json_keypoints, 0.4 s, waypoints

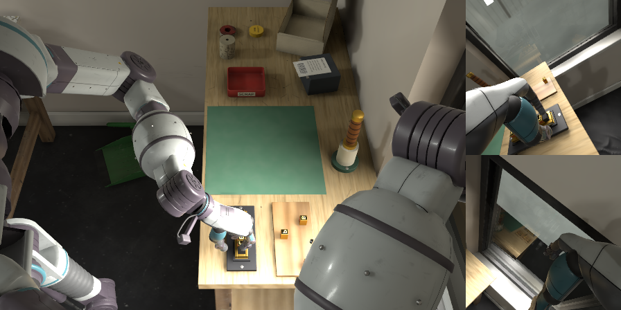R 756 -277 590, 0 0 -100, 100 0 0, 119, tips 21 -14 152, 30 130 154, 6 130 155. L 465 6 71, 1 -1 -100, -99 10 -2, 15, tips 21 -33 153, 23 -83 154, 8 -54 92. Base. Camera 344 -610 1244, 12 61 -78, 98 -18 1
{"right": {"points": [756.0, -276.7, 709.7, 686.4, -276.9, 589.8, 825.4, -276.7, 589.6], "thumb": [21.3, -13.6, 151.9], "index": [30.0, 129.6, 153.6], "middle": [5.7, 130.3, 154.5]}, "left": {"points": [463.4, 7.7, 190.9, 447.6, 7.9, 70.6, 482.8, 4.4, 71.2], "thumb": [21.3, -33.0, 153.2], "index": [22.8, -83.3, 154.4], "middle": [8.2, -54.2, 92.3]}, "base": [0.0, 0.0, 0.000]}

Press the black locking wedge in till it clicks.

{"right": {"points": [756.0, -276.6, 710.2, 686.4, -276.9, 590.3, 825.4, -276.7, 590.2]}, "left": {"points": [459.9, 7.2, 180.7, 444.2, 7.6, 60.5, 478.9, 4.1, 61.0], "thumb": [21.1, -33.1, 153.2], "index": [22.5, -83.0, 154.3], "middle": [8.1, -54.4, 92.6]}}
